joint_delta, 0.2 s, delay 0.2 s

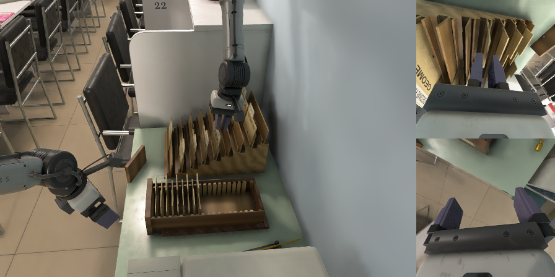R joints 56 17 -126 100 30 -38 30, 275 10 197, 2 39 -92, 100 -5 0, 94. L joints 24 73 -86 95 71 -37 -12, 233 463 190, -11 -14 -98, -62 -77 18, 14. Torso joints 682. Base. Camera 800 -163 780, -56 56 -61, 70 71 1

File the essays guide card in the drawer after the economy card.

R500500500500500500500500 L494485498483495506502500 B500500500
